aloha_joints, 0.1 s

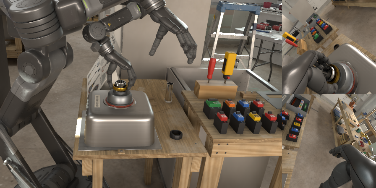R joints 83 44 -68 104 -122 88 -125, 529 -188 392, 0 0 -100, 100 0 0, 96, tips 15 -12 123, 21 106 124, 4 106 125, -13 107 122, -28 104 102. L joints 89 -1 -114 118 54 -98 142, 316 -34 197, -1 0 -100, -95 -31 0, 54, tips 14 -12 125, 21 -82 126, 4 -82 126, -13 -82 121, -28 -83 109. Torso joints 375. Base. Camera 675 -995 623, -25 88 -41, 95 30 7
[1.560, -0.012, -1.990, 2.053, 0.948, -1.711, 2.472, 0.57, 0.014, -0.012, 0.125, 0.021, -0.082, 0.126, 0.004, -0.082, 0.126, -0.013, -0.082, 0.121, -0.028, -0.083, 0.109, 1.451, 0.767, -1.178, 1.817, -2.124, 1.530, -2.190, 1.00, 0.015, -0.012, 0.123, 0.021, 0.106, 0.124, 0.004, 0.106, 0.125, -0.013, 0.107, 0.122, -0.028, 0.104, 0.102, 0.375, 0.000, 0.000, 0.000]

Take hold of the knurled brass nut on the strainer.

[1.571, 0.051, -2.013, 2.122, 0.825, -1.613, 2.294, 0.55, 0.015, -0.012, 0.125, 0.021, -0.081, 0.126, 0.004, -0.081, 0.126, -0.013, -0.076, 0.121, -0.028, -0.078, 0.109, 1.453, 0.764, -1.179, 1.816, -2.124, 1.532, -2.189, 1.00, 0.015, -0.012, 0.123, 0.021, 0.106, 0.124, 0.004, 0.106, 0.125, -0.013, 0.107, 0.122, -0.028, 0.104, 0.102, 0.374, 0.000, 0.000, 0.000]
